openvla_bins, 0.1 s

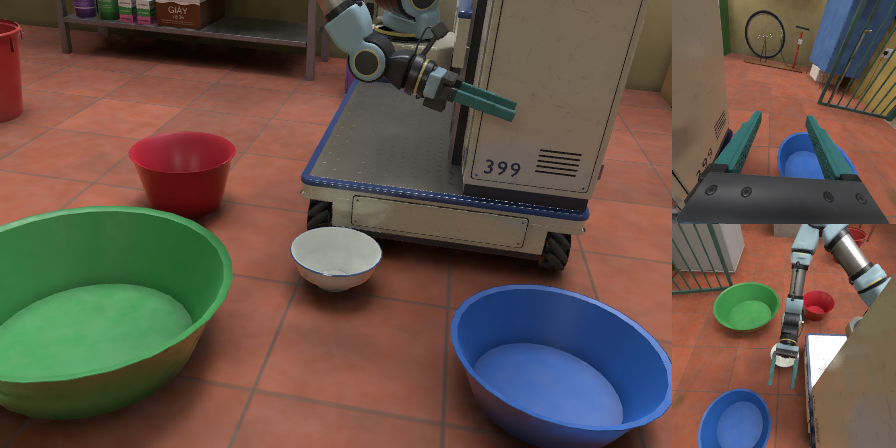R 284 -189 1032, 91 38 -13, -28 36 -89, 65. Camera 724, 6 -87 -49

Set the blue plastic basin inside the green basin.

126 138 129 123 118 135 196
